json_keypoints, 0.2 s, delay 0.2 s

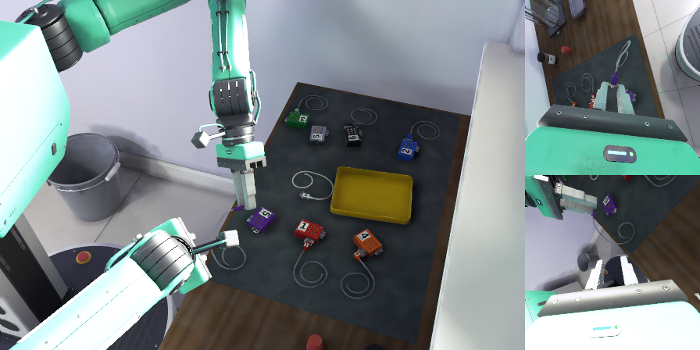R 492 -59 150, -12 63 -77, 64 -54 -54, 32. L 534 102 103, 26 -55 -80, -73 43 -53, 19. Camera 797 -540 941, -22 64 -74, 96 28 -4
{"right": {"points": [505.9, -134.6, 241.6, 475.5, -44.9, 163.5, 508.6, -72.8, 135.5]}, "left": {"points": [503.3, 167.8, 198.9, 520.2, 110.7, 92.9, 548.5, 94.0, 113.5]}}

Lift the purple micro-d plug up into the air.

{"right": {"points": [538.1, -125.9, 237.1, 509.0, -14.7, 194.1, 531.2, -36.7, 153.1]}, "left": {"points": [499.2, 193.2, 205.9, 536.6, 107.2, 130.3, 546.8, 100.2, 146.0]}}
